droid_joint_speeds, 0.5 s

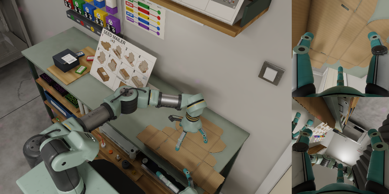R joints 31 63 -60 130 -85 24 37, 361 -85 97, 22 93 -31, -97 24 1, 142, tips 0 -83 146, 71 41 147, -71 41 147. L joints 88 2 -93 56 -123 105 80, 596 -5 82, -1 1 -100, 50 87 0, 142, tips 0 82 147, 69 -41 147, -71 -41 147. Torso joints 331. Base. Camera -66 -347 1106, 51 47 -72, 68 -73 0

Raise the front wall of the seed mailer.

[-0.08, -0.13, 0.50, -0.52, 0.56, 0.37, -0.85, 0.00, 0.000, 0.000, 0.000, 0.000, 0.000, 0.000, 0.000, 0.000, 0.000, -0.13, 0.31, 0.13, 0.92, -0.02, 0.19, 0.53, 0.00, 0.000, 0.000, 0.000, 0.000, 0.000, 0.000, 0.000, 0.000, 0.000, 0.000, 0.000, 0.000, 0.000]
